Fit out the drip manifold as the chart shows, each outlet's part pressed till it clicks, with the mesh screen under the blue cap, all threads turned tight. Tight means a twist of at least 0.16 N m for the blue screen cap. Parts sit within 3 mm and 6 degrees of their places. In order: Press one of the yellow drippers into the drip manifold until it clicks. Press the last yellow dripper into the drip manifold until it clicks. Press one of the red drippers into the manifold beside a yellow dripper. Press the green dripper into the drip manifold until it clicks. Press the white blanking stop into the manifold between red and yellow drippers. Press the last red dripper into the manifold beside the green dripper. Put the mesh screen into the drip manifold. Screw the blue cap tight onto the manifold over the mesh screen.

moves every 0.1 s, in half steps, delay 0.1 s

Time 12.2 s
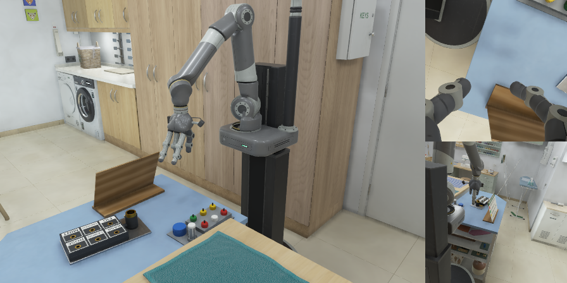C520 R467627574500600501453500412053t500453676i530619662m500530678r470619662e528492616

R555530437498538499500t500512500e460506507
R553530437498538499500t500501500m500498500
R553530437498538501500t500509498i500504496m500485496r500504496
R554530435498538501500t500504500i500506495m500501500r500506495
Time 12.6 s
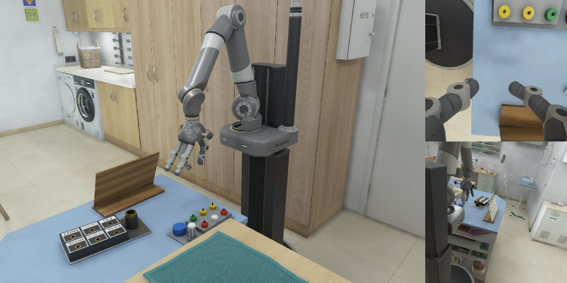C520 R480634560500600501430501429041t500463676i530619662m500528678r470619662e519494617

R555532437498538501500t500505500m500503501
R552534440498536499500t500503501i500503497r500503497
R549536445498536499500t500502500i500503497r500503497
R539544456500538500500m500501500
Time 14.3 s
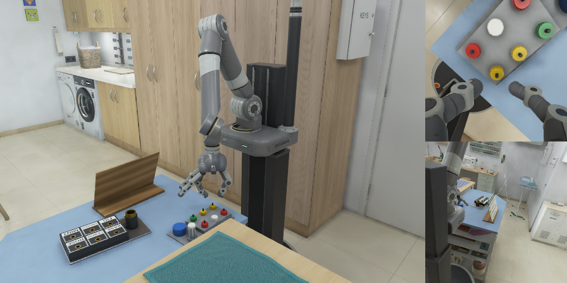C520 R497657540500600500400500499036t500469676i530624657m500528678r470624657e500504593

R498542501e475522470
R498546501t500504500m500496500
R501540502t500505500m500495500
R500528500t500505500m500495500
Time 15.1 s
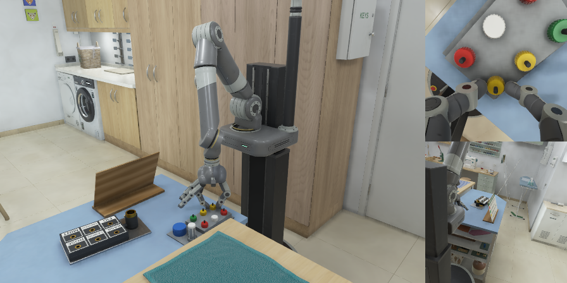C520 R497669540500600500400500499023t500475676i530624657m500522679r470624657e495510583

Rt500504498i500497503m500492497r500497503
Rt500508497i500493506m500487495r500493506
R500498500t500510496m500485494
R500482500i500492506r500492506
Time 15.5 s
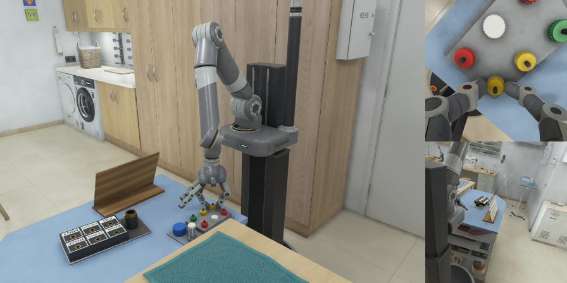C520 R497669540500600500400500499021t500476676i530621661m500520678r470621661e495510583

R498460499i500492506m500486495r500492506
R481440493i500492506r500492506
R462432482i500492505r500492505
R435446468i500492505r500492505
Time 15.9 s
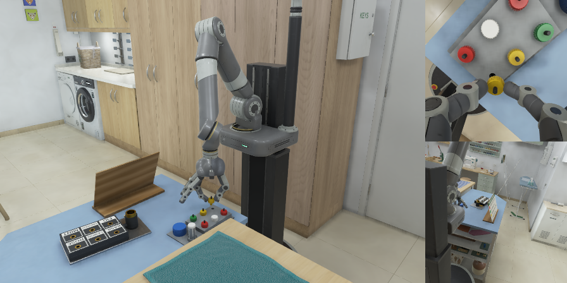C520 R494659539500600500400500499020t500476676i530611668m500520678r470611668e497506589

R415468457i500492505r500492505e462516513
R405484450i500492505r500492505e448528498
R403492451e447534490
R405498452e452538484
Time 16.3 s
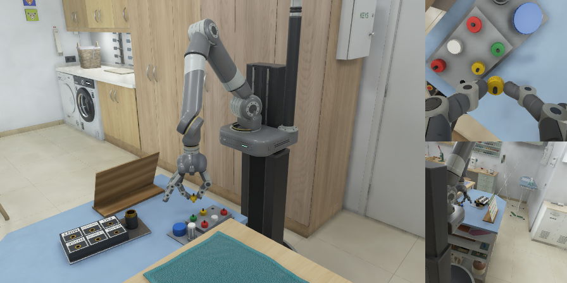C520 R476652529501600500400501499020t500476676i530602673m500520678r470602673e490508594

R405500452e453540482
R405500452e455542480
R403500452e456544477
R405500452e459548474
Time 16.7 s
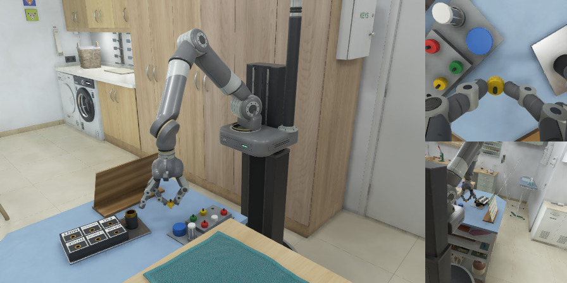C520 R455652518501600500400501499020t500476676i530600675m500520678r470600675e480517590

R405500452e461550474
R405500452e463554471
R407500451e466558468
R410502455e470560467
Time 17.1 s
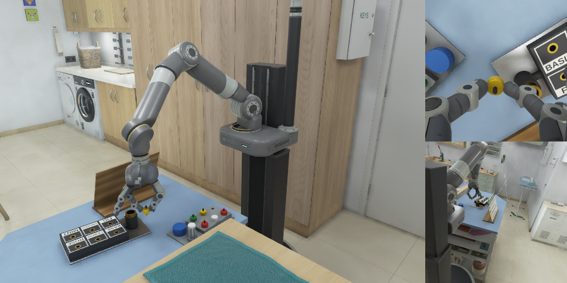C520 R434652507501600500400501499020t500476676i530600675m500520678r470600675e470529584

R415500456e473562464
R427500462e480556466
R442502471e486548473
R459502480e490536480
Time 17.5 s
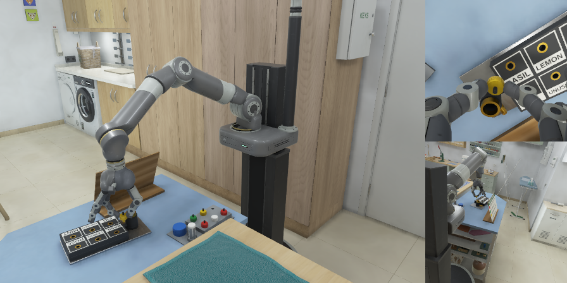C520 R417652498501600500400501499020t500476676i530600675m500520678r470600675e464543576

R473500487e496522487
Re498510494
hold
hold
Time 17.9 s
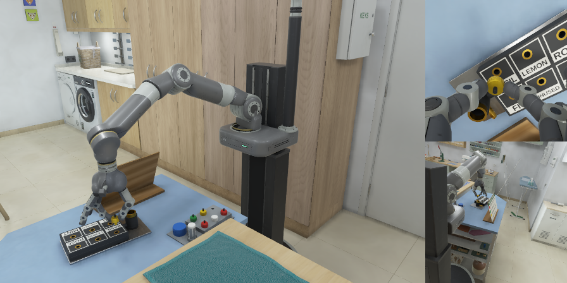C520 R412653496501600500400501499020t500476676i530600675m500520678r470600675e463549573

R500500500
R500502500
R498514499
R498526499
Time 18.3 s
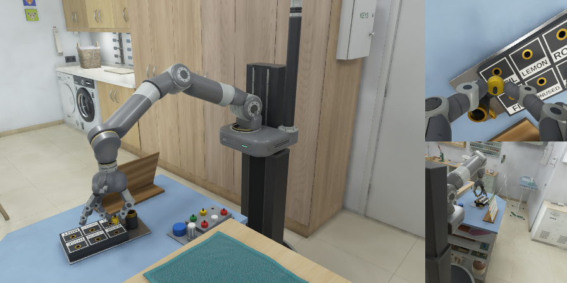C520 R412653496500600500400500499020t500476676i530600675m500520678r470600675e463549573

R498532499
R498530501
R501524502
R500520500
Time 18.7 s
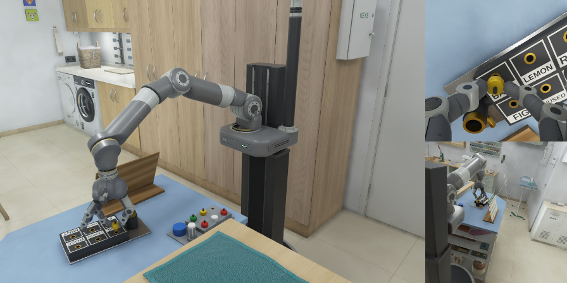C520 R412660495500600500400500499020t500476676i530600675m500520678r470600675e462552572

R500520500
R500522500
R501524502
R501524502
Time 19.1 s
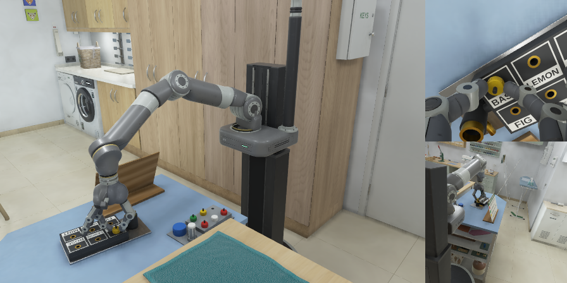C520 R412664495500600500400500499020t500477675i530600675m500520677r470600675e461555571

R502528501
R502534501
hold
R501532502
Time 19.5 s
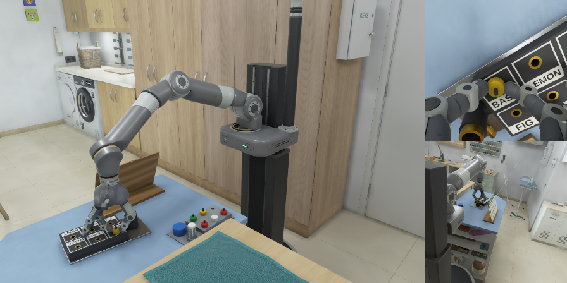C520 R412665496500600499400500500020t500477674i530600675m500521677r470600675e461555571

hold
hold
R500510500t500504499m500492498
R500490500t500501500m500499500
R500472500t500499500m500501500
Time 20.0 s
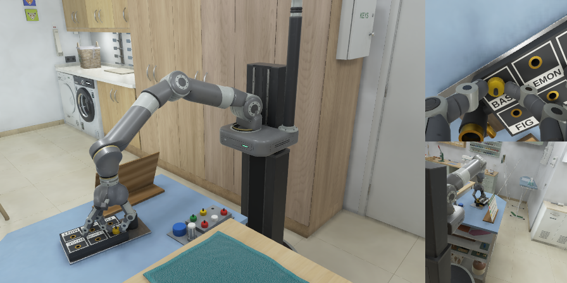C520 R412665496500600500400500500020t500477674i530600675m500520677r470600675e461555571

R507458502t500498500m500503500
R535458515t500496500i500505497m500505500r500505497e509448524
R564466528t500495501i500514491m500506501r500514491e517428537
R583476537498500501500t500495501i500515490r500515490e523420543
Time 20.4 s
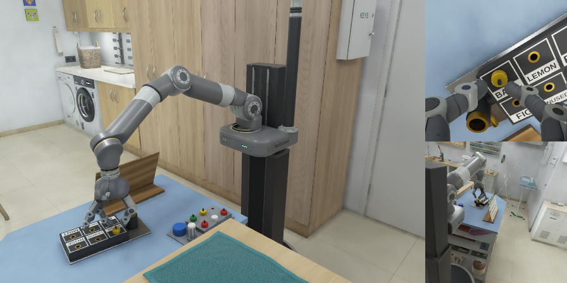C520 R415658497500600500400500499024t500475674i530600674m500523677r470600674e463548573

R591486541496500499500i500515490m500503501r500515490
R593494542493500498500i500513490r500513490
R593498542491500498500
R594498544489500499500i500505495m500501500r500505495
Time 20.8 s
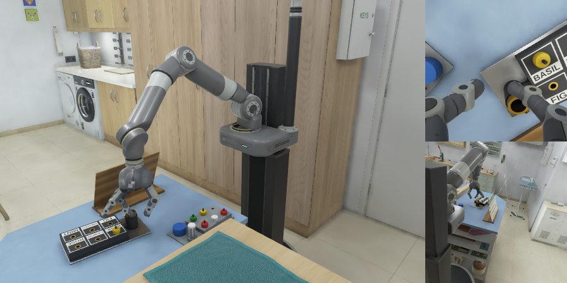C520 R431654504500600497400499499032t500471675i530617664m500527678r470617664e469531583

R594500544487500499500i500505496r500505496
R594500544485500498500e532450547
R593500542485500498500e531456545
R591502543487500497500i500501498
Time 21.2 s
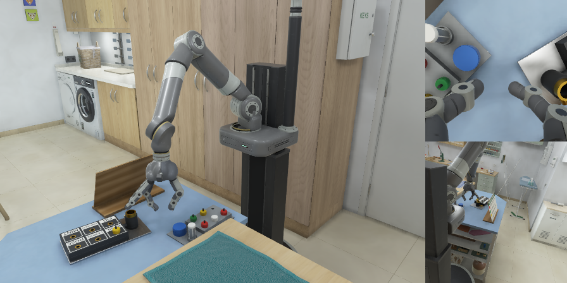C520 R454654515499599486400499500034t500470675i530623658m500528678r470623658e477518593

R593502542487500497500
R590502539485500498500
R584504539485498498500
R567508533487498499500i500500501
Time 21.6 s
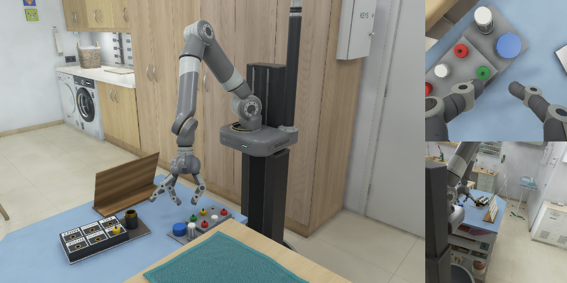C520 R474654524499597475400499500034t500470675i530624657m500528678r470625657e487508600

R553510525489500499500
R536510517493500498500i500500501
R519510509496500499500
R509508504498500499500
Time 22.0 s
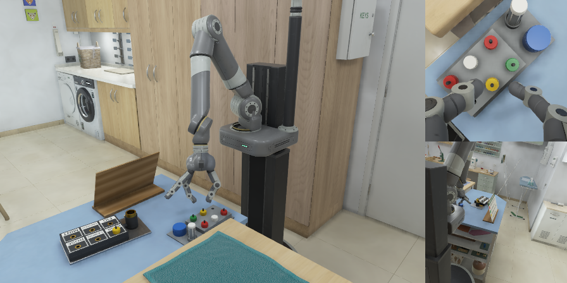C520 R487656530500594467400500499034t500470675i530625657m500528678r470625656e494504600

hold
Ri500501499
R498500501
hold
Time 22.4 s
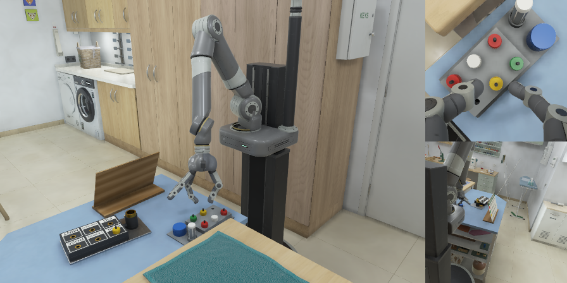C520 R488657530500594466400500499034t500470675i530624658m500528678r470625656e494504600

Ri500502498
R500508500
R498522501
R500534500
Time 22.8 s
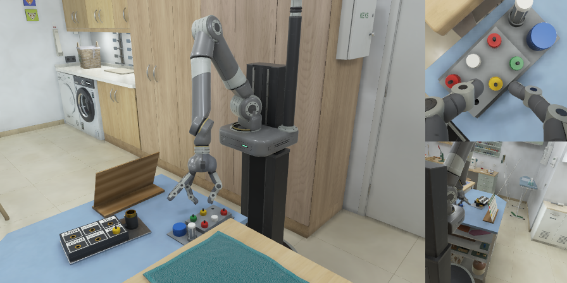C520 R488658531500594466400500499034t500470675i530623659m500528678r470625656e494505599

R500542500
R501542502t500504501i500502498m500495500
R501534502
R498520501t500504500m500495500
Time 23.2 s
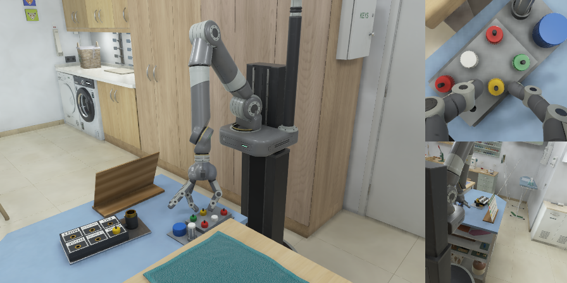C520 R488667531501594466400501499031t500472676i530623659m500526678r470625656e492509589

R500508500t500505500m500495500
R500502500t500506500m500495500
Rm500495500
Rt500502499m500497499r500499501
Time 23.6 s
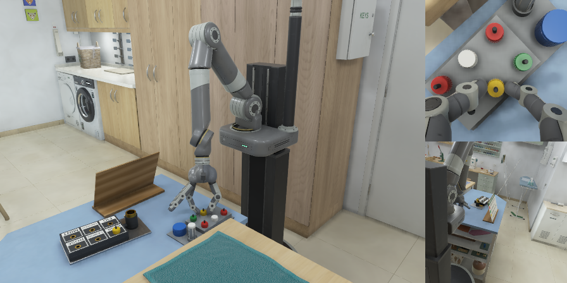C520 R488669531501594466400500499022t500476676i530622659m500522679r470625656e492511586

Rt500505498i500500499m500491497r500496504
Rt500508496i500496504m500485494r500493506
R500490500t500510496i500492506m500485494r500493506
R498472501t500510496i500492506m500485494r500492506
R494458500t500510497i500492506m500485495r500492506
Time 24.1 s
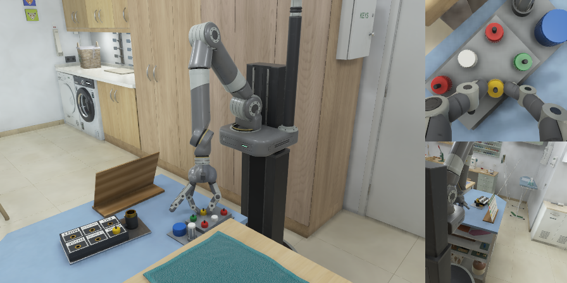C520 R488668531501594466400500500020t500477676i530617664m500520678r470619662e492510587

R484452494i500492505r500492506
R474450491i500493505r500492505
R459454487r500492505
R433464477i500496502r500492505e467508545
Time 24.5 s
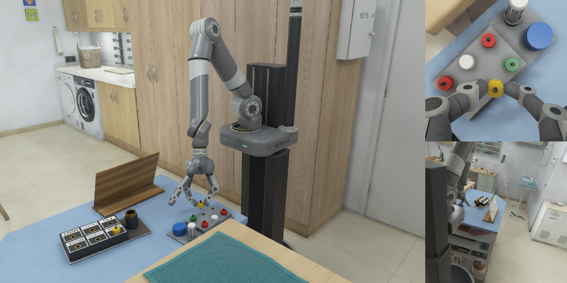C520 R484658530500594466400500500020t500477676i530607670m500520678r470610668e492506599

R410478467500502500500i500501499r500492505e454522528
R400488464500504500500e447532517
R399494466500506500500i500498501e446536509
R399496466498506501500e450536500
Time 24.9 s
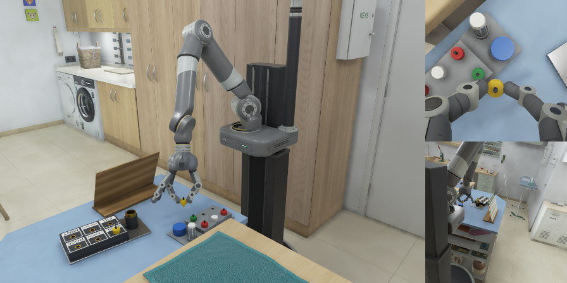C520 R467652523500594467400500501020t500477676i530606671m500520678r470601674e482510606

R401500466498506501500
R401500466500506500500i500497502
R400500464500506500500
R398500464499506502500
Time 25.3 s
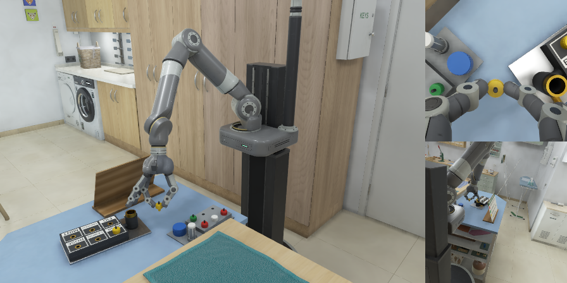C520 R444652515499594466400501505020t500477676i530602673m500520678r470600675e471519605

R399500466499506502500
R401498466499506502500i500501499
R401500466501506502500e463554479
R401500466501506502500
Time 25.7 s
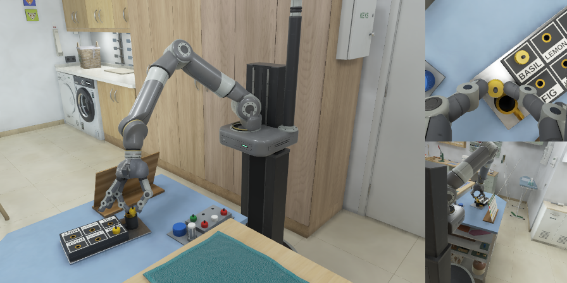C520 R422652507497594466400501509020t500477676i530601674m500520678r470600675e462529601

R399500466499508502500i500498501
R399500466499508502500
R403500465499506502500
R407500466499506502500
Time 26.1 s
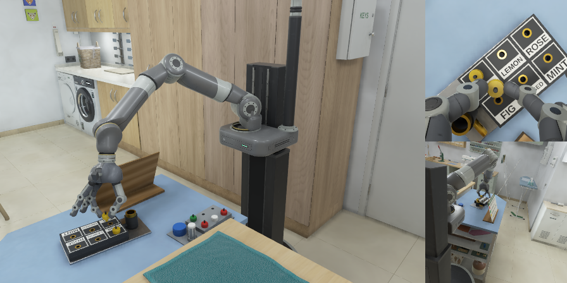C520 R400652499496594467401501514020t500477676i530601674m500520678r470600675e455543594

R415500470499506502500
R428498473499506502500
R440500479
R458500485501504502500
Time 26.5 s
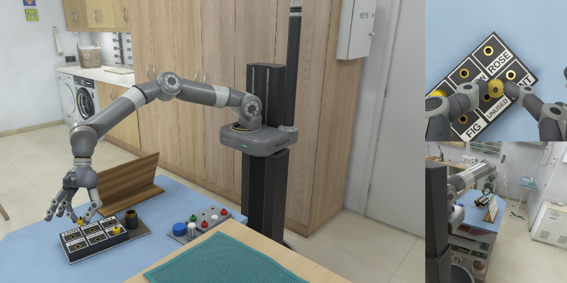C520 R382652493494594467402501518020t500477676i530600674m500520678r470600675e452560584

R474500491
hold
hold
R499514502
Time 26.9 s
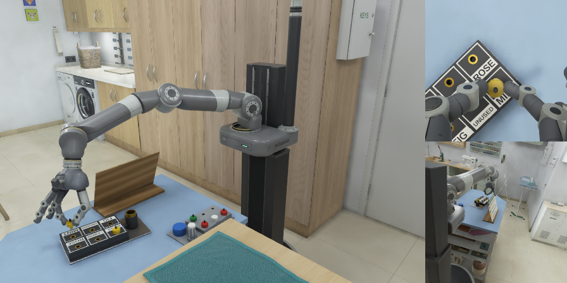C520 R376653490494594467402500520020t500477676i530600674m500520678r470600675e452568578

R496526501
R498534501
R500530500
R501524502
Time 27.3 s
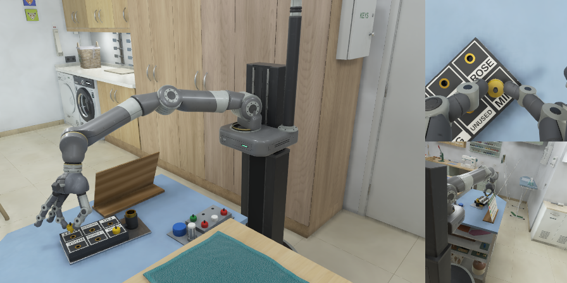C520 R375657490493594467402500520020t500477676i530600675m500520678r470600675e452571578

R500520500
R500516500
R500512500
R500508500
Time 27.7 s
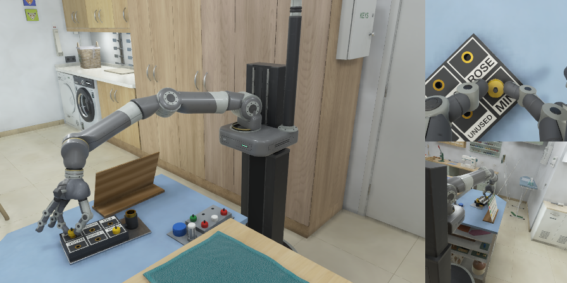C520 R375662491493594467402500520020t500477676i530600675m500520678r470600675e451573578

R500506500
hold
hold
R500500500
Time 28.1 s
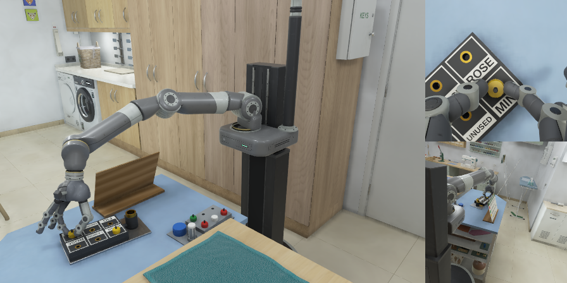C520 R375664491493594467402500520020t500477676i530600675m500520678r470600675e451574577

hold
Rt500508498i500499500m500489496
Rt500503499m500496499
Rt500499500i500501500m500501500
Rt500498500i500501500m500502500
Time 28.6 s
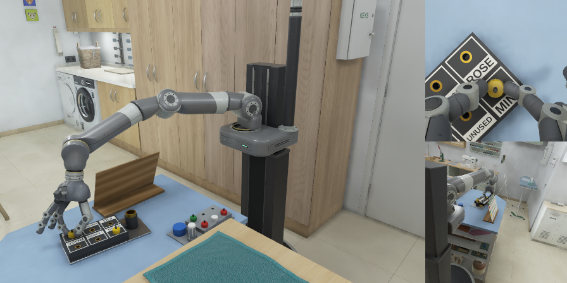C520 R375664491493594467402500520020t500476676i530599675m500520678r470600675e451574577

Rt500497500m500503500
hold
hold
Ri500512493m500501500r500512492
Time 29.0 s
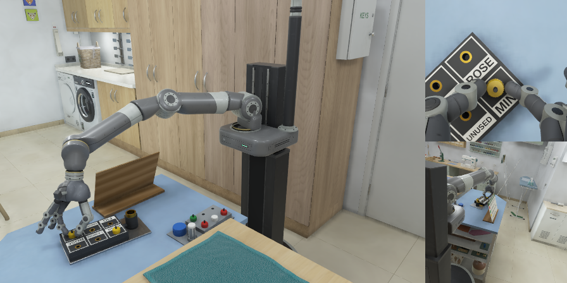C520 R375664491493594467402500520025t500474676i530600675m500523678r470600675e451574577

R500498500t500505500i500525482m500495500r500525482
R500490500
R500484500t500505500m500494500
R500486500t500505500m500494500
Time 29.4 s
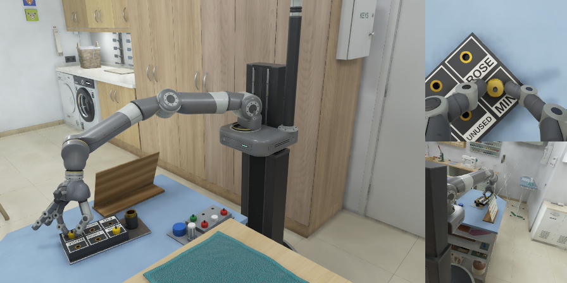C520 R375663491493594467402500520021t500476676i530619662m500521678r470619661e451574577

Rt500505500i500503497m500494500
R500500500t500505500m500494500
R502504499t500505500m500494500
R500508500t500505500m500494500
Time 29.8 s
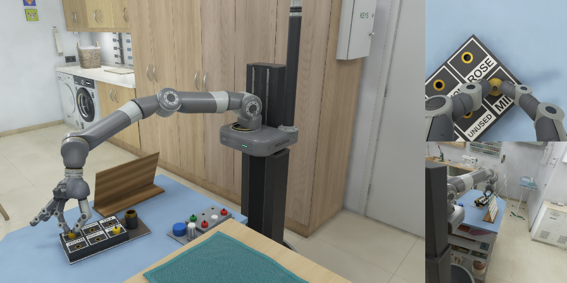C520 R375661491493594467402500520009t500481676i530622659m500514678r470624657e452573577

R502514499t500505500m500499500
R502524499t500503499m500495498
R504534499t500508496i500500499m500487494r500496504
R504542499t500512494i500497503m500479490r500493506
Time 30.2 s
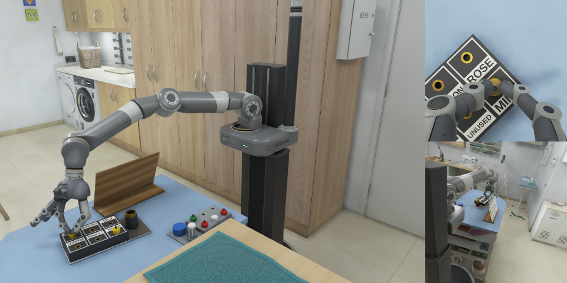C520 R375662491492594466402499520005t500484676i530621660m500513679r470624657e451573578

R504548499501500498500t500514494i500493505m500476489
Ri500493505r500492506
R506546498i500493505r500492506
Ri500492505r500492506
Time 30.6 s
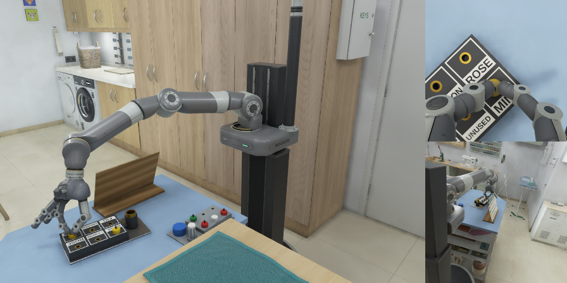C520 R375662491492594466402499520003t500485674i530614666m500512677r470617663e451574578

Ri500492505r500492505
R506542498i500493504m500478490r500493504
R504522499t500506498i500502499m500486494r500500499e497514505
R504500501t500494500i500513491m500503499r500512492e498498507
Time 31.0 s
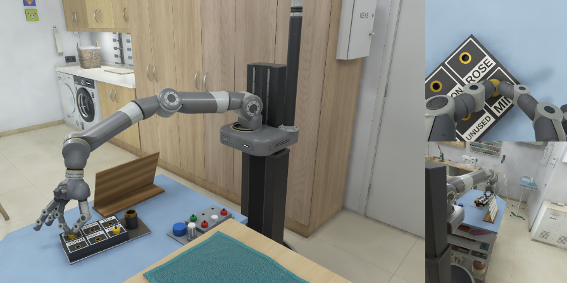C520 R375662491492594466402499520003t500485674i530605671m500512677r470607670e451574578

R509480502t500485501i500516489m500515500r500516489
R517464501t500484501i500514490m500517500r500514489
R537464506500504500500i500509492
R559480510502508499500t500494501m500506501
